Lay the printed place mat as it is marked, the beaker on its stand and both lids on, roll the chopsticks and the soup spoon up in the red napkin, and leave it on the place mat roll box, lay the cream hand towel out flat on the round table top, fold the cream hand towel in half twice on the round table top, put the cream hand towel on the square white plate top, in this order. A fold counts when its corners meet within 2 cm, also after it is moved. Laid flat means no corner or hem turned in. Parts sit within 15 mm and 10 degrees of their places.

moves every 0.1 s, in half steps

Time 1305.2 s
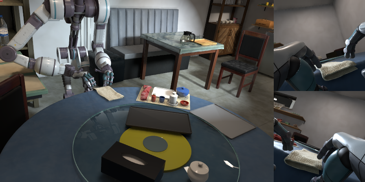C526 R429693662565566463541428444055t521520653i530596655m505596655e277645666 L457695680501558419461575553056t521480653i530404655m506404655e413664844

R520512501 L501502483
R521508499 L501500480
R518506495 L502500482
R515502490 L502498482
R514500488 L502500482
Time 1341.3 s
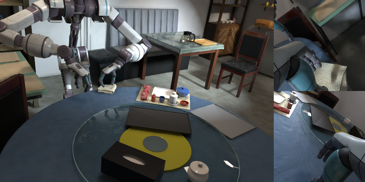C526 R425668601505600498585495448058t521519654i530597655m505597655e286596626 L461681656499600499587502550056t522480653i530403655m506404655e526635770

L499484510498484504500t499508500i500492500m500492500
L500484514494478506500t500510500i500490500m500490500
L501486516493474507500t500509500i500492500m500492500
L501486516492472505500
L501486516492472505500
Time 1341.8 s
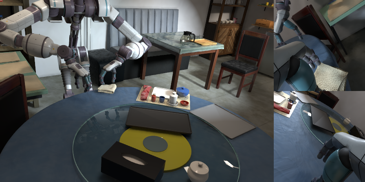C526 R425667601505600498585495448058t521519654i530597655m505597655e286596626 L461677659495600493574509567080t521492654i530392655m506392655e527635780

L498486516492472505500
L499488517493472507500
L499486517493472507500
L501486516493472507500
L500486514492472505500
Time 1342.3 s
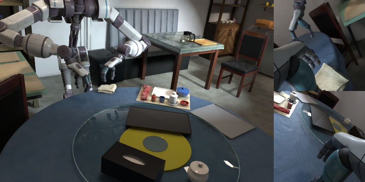C526 R425667601505600498585495448058t521519654i530597655m505597655e286596626 L460673663492599485554517582080t521492654i530392655m506392655e526635793

L498486516493472504500
L499486517493472504500
L501488516492474505500
L499492510495484503500e490506528
L499496503498494501500e498500508
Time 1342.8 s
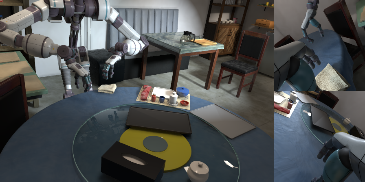C526 R425667601505600498585495448058t521519654i530597655m505597655e286596626 L460670666492597478537523590080t521492654i530392655m506392655e522637803

L500500500500498500500e502498499
hold
hold
hold
L498498508495490503500
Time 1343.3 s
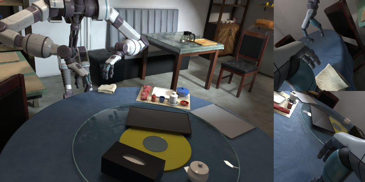C526 R425667601505600498585495448058t521519654i530597655m505597655e286596626 L460670666492597478536523590080t521492654i530392655m506392655e522637803

L495498515491480504500
L491502523486476507500
L489504524483476506500
L489508527481478508500
L489508527480478506500
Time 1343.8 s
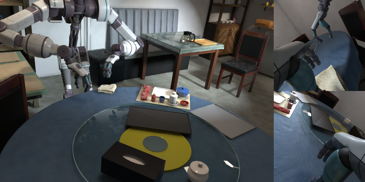C526 R425667601505600498585495448058t521519654i530597655m505597655e286596626 L458671671491593463516538591080t521492654i530392655m506392655e511644818

L489510527482478505500
L488510525482476505500
L488510525480476506500
L488510525480476506500
L488510525483478506500
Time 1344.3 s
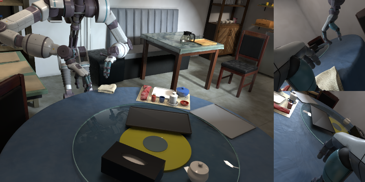C526 R425668601505600498585495448058t521519654i530597655m505597655e286596626 L455672676495585447495553585080t521492654i530392655m506392655e485655836

L488510525483478506500
L488510525482476505500
L486512526482476505500
L485512524482478505500
L485512521482478505500
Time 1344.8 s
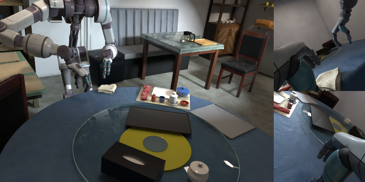C526 R425667601505600498585495448058t521519654i530597655m505597655e286596626 L452674682502575434477565573080t521492654i530392655m506392655e447660850

L488514518483480504500
L490518514484484501500
L492522510484488498500
L491526508483490497500
L492524505485492495500
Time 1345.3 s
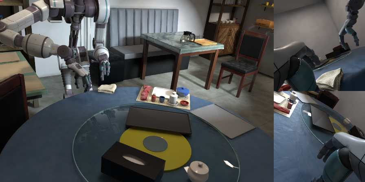C526 R425668601505600498585495448058t521519654i530597655m505597655e286596626 L450679684511565424469574559080t521492654i530392655m506392655e414659852

L492526505487492494500
L492524503488492496500
L492524505488494496500
L495516503491496497500
L497512502494496499500
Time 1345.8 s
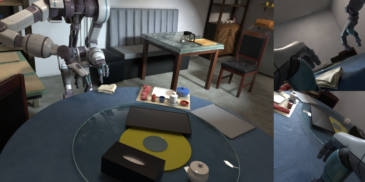C526 R425668601505600498585495448058t521519654i530597655m505597655e286596626 L448683685517556419469581550080t521492654i530392655m506392655e396657848

hold
hold
hold
hold
hold
Le510502505
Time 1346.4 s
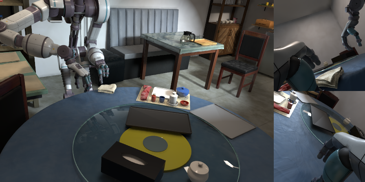C526 R425668601505600498585495448058t521519654i530597655m505597655e286596626 L448684685518556419468581549080t521492654i530392655m506392655e394657847

Le519502507
Le524502508
Le522502507
Le523502509
hold
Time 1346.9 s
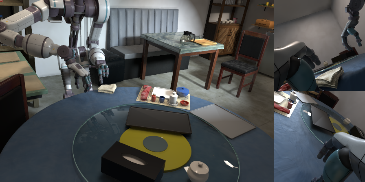C526 R425668601504600498585495448058t521519654i530597655m505597655e286596625 L448684685518556419468581549080t521492654i530392655m506392655e399657849

Le523502506
hold
L500500500e530502509
Le530502509
hold
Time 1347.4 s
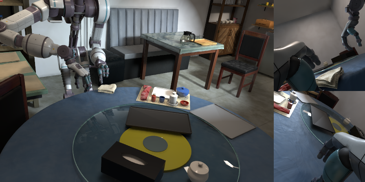C526 R425668601505600498585495448058t521519654i530597655m505597655e286596625 L448684685518556419468581549080t521492653i530392655m506392655e405658851

Le529502507
L499500498497500499500e539502508
L500500500e544500509
Le542500509
L500500500e543502508
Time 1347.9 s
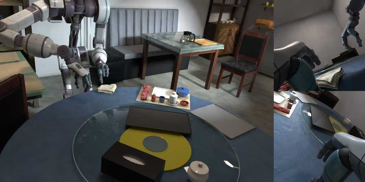C526 R425668601505600498585495448058t521519654i530597655m505597655e286596626 L448684685518555419468582548080t521492653i530392655m506392655e414658853

L498502497e533504503
L498506494e519506497
L498512489e511508491
L497518488499500498500
L496518483
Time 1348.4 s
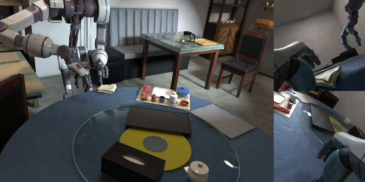C526 R425667601505600498585495448058t521519654i530597655m505597655e286596626 L448687683518555418469582548080t521492653i530392655m506392655e420660852

L496520483
L496520483
L495520484499500498500
L496518483497500499500
L496520483
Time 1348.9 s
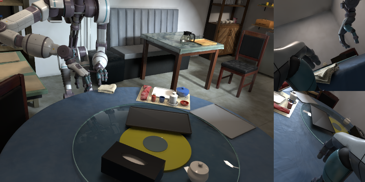C526 R425668601505600498585495448058t521519654i530597655m505597655e286596626 L447691679519553418469583547080t521492654i530392655m506392655e423663848

L498516482
L502512482499500498500
L505506482
L508504483
L510502482
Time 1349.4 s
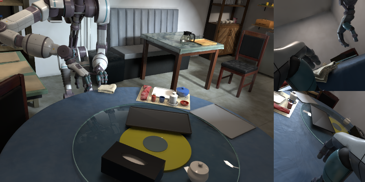C526 R425668601505600498585495448058t521519654i530597655m505597655e286596626 L448694674519553417470583546080t521492654i530392655m506392655e424666843

L510502482
L509502480
L509502480
L508504483
L506506487
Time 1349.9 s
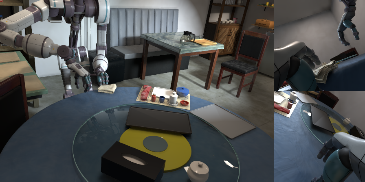C526 R425668601505600498585495448058t521519654i530597655m505597655e286596626 L450694669519553417470583546080t521492654i530392655m506392655e424669839

L505508492
L502508496
L500508500
L499510498
L500510500
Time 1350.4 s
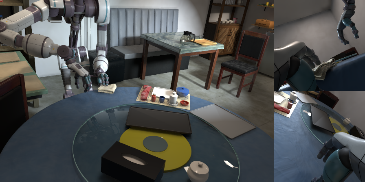C526 R425668601505600498585495448058t521519654i530597655m505597655e286596626 L450697669519553417470583546080t521492654i530392655m506392655e425669837

L500510500
L500508500
L500506500
hold
L500502500
Lm500501500
hold
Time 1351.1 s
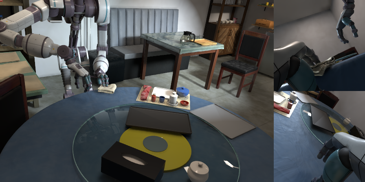C526 R425668601505600498585495448058t521519654i530597655m505597655e286596626 L450698669519553417470583546081t521492653i530392655m506391655e426670837

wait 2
L497500499
L496500498
L495502496
L495502496
L493500497m500502500
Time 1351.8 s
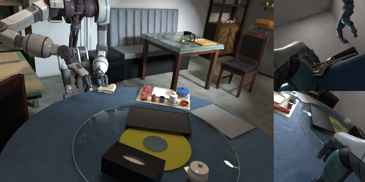C526 R425668601505600498585495448058t521519654i530597655m505597655e286596626 L450698668519553417470583546081t521493653i530392655m506391655e426670837

L493500497
L493500497
L493502497
hold
L496502498i500501500
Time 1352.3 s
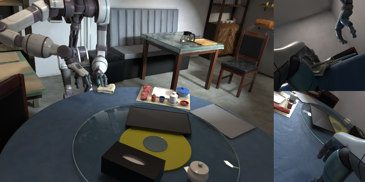C526 R425668601505600498585495448058t521519654i530597655m505597655e286596626 L448698668519553417470583546081t521493653i530391655m505392655e424670836

L496500498
hold
Lm501502500
Lm501502500
Lm501502499
hold
L500498500
L500494500m500501500
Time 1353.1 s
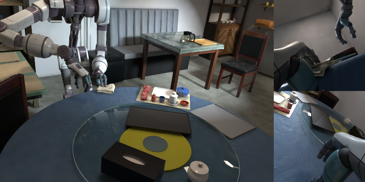C526 R425668601505600498585495448058t521519654i530597655m505597655e286596626 L448698667519553417470583546080t521493653i530392655m506392654e424670836

L500490500
L500488500
L500488500
L502490499m499499501
L503490498497500499500m499500501
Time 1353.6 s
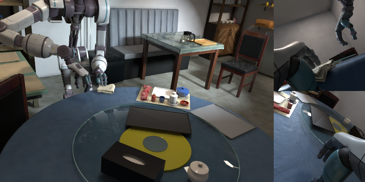C526 R425668601505600498585495448058t521519654i530597655m505597655e286596626 L448695667519553417470583546080t521493653i530392655m506392655e422670836

L506492494494500499500t500496500i500502500m500502500
L506494491492500498500t500499500i500501500m500501500
L506496491492500498500t500498500i500501500m500501500
L506496491492500498500t500495500i500504500m500502500
L508496490490500499500t500501500i500500499m500501500
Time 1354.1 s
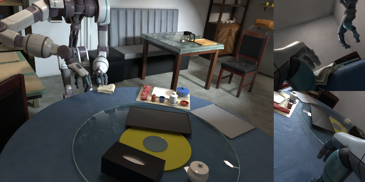C526 R425668601504600498585495448058t521519654i530597655m505597655e286596625 L449694666520548414471586541075t522490653i530394655m506394655e429671835

L507496488490500499500t500496500i500502500m500502500
L505498490492500498500t499500500i500499500m500501500
L506496494491500501500t500497500i500503501m500503500
L504496499492500505500t500498500i500504500m500502500
L504496502492500510500t500500499i500501500
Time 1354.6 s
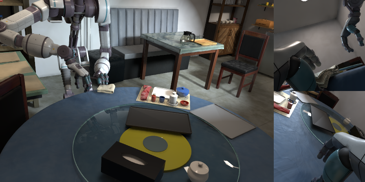C526 R425668601505600498585495448058t521519654i530597655m505597655e286596626 L451692664519541411470589534069t521487654i530397655m506397655e436672832

L505494504493500512500t500498500i500502500m500503500
L505496504493500512500t500497500i500502500m500502500
L503496505493500512500t500499500i500501500
L502496503492500513500t500496500i500503500m500504500
L502494503492500513500t500496500i500505500m500505500
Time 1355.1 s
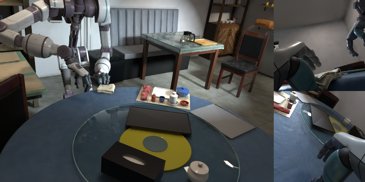C526 R425668601505600498585495448058t521519654i530597655m505597655e286596626 L451691665515537408460587528064t521484653i530400655m506400655e438672833

L504496502490500511500t500495500m500505500
L502496503493500512500t500496500i500504500m500504500
L501496502493500512500t500496500i500505500m500505500
L501494502493500512500t500496500
L501496502490500511500t500496500i500505500m500504500
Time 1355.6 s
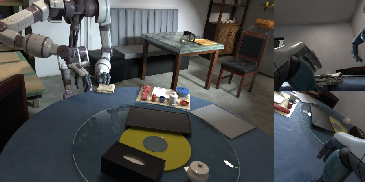C526 R425668601505600498585495448058t521519654i530597655m505597655e286596626 L452690665511532406452584523050t522478653i530408655m506408655e440672832

L502496503492500513500t500496500
L502496503493500512500t500496500i500504500m500504500
L501496502493500512500t500496500
L499496503493500512500i500504499
L499496503492500513500t499500500i500502500m500501500
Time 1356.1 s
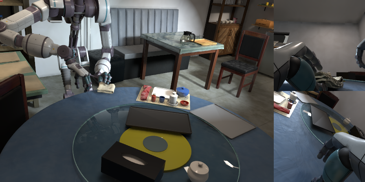C526 R425668601505600498585495448058t521519654i530597655m505597655e286596626 L452688666508526404442580517039t522472653i529414654m506413655e441672832

L501498502494500509500t499497500i500502500m500502500
Lt500496499i500502500m500502499
L500500500t500499500i500501500m500501500
Lt500499500i500501500m500501500
Lt500495499i500503499m500502499
Lt500499500i500501500m499500500
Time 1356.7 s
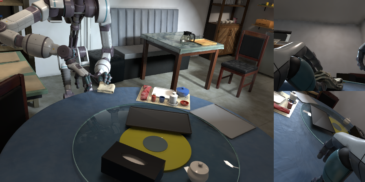C526 R425668601505600498585495448058t521519654i530597655m505597655e286596626 L452688666507524403440578515031t521468653i529417654m506416654e441672832

Li500498500
Lm500499501
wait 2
Lt500499500i500501500m500502500
L497502499t500498500i501500500m500501500
Lt501493499i500503500m500502499
L498502501t500498500i500502500m500503500
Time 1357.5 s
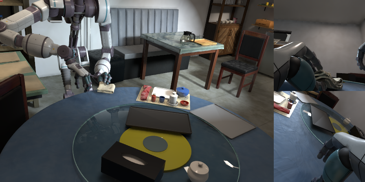C526 R425668601505600498585495448058t521519654i530597655m505597655e286596626 L452688666507524403440578515031t521467653i530415654m506416654e441672831

L498502501t500498500i500504500m500503500
Li500501500m500501500
L497502499t500501500m500501500
Lt500498500i500502500m500502500
L497500499502500496500t500497500m500501500
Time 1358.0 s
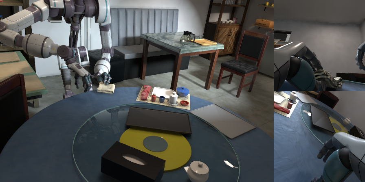C526 R425668601505600498585495448058t521519654i530597655m505597655e286596626 L451689666507524403440578515027t522465653i530418654m506419654e441672831

L497498499503500491500t501491498i500505499m500503499
L497498499507500488500t501487497i500508498m500505499
L497500499508500487500t501488497i500508498m500505499
L497500499508498487500
L496500501507500488500t500496499m500502499
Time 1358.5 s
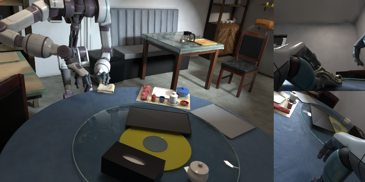C526 R425668601505600498585495448058t521519654i530597655m505597655e286596626 L451689666510528405447582519010t523455651i530425653m506424654e439672832

L496498501507500488500t499498500i500502500m500501500
L497498499506500487500t499500500i500501500
L496498498506500487500t499500500i500501500
L499498498507500488500t499500500i500501500
L499498498507500488500t499501500i500500501
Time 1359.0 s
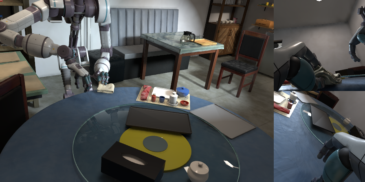C526 R425668601505600498585495448058t521519654i530597655m505597655e286596626 L450688666514533406456587524012t523457652i530425654m506424654e438671833

L497500499507500488500t499503501i500499501m500499501
L497500499505500492500t499504502i500498501m500498501
Lt499504501
Li500499500
hold
hold
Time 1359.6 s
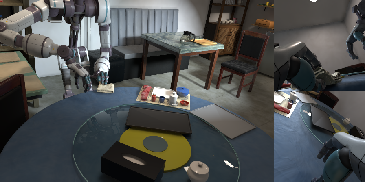C526 R425668601505600498585495448058t521519654i530597655m505597655e286596626 L450688665516535408461588527019t522462653i530422655m506423655e437671834

Lt500499500
hold
Lt500498500i500502500m500501500
Lt500495499i500504499m500502499
L498502501t501491498i500506498m500503499
Lt500493498m500503499
Lt501492497i500505498m500503499
Lt501491497i500506498m500503499
Lt501490497m500503499
hold
hold
Li499506498
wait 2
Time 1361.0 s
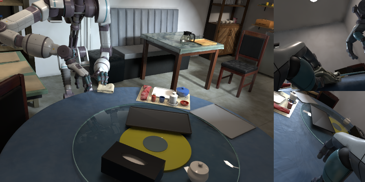C526 R425668601505600498585495448058t521519654i530597655m505597655e286596626 L450689666516535408461588527008t522455652i529427653m506426653e437671834

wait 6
Le516500499
Le541498497
L500500500e559496495
Le564496492
L500500500e564494489
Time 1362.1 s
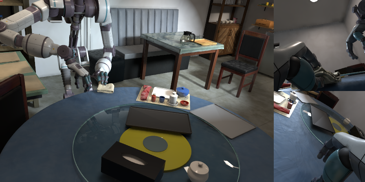C526 R425667601505600498585495448058t521519654i530597655m505597655e286596626 L450689666516535408461588527008t522455652i529427653m506426653e447671833

Le553494489
L499496498
L499494498503502501500
L502486499506502501500
L504482499506502501500
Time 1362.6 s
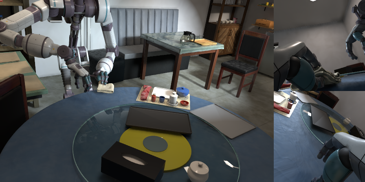C526 R425668601505600498585495448058t521519654i530597655m505597655e286596626 L449688665515536408461588528008t522455652i529427653m506426653e453670832

L503482498506502501500
L503482498508502502500
L503482498508502502500
L502482499507502503500
L505480497506500501500e483500506
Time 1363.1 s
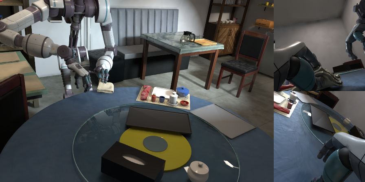C526 R425668601505600498585495448058t521519654i530597655m505597655e286596626 L450683665513542410460585535008t522455652i529427653m506427653e448669835

L505480497507500503500e477502505
L507482496505500504500e469502504
L504484495506500506500e461504502
L506482494506500506500e455504501
L507484496506500506500e450506500
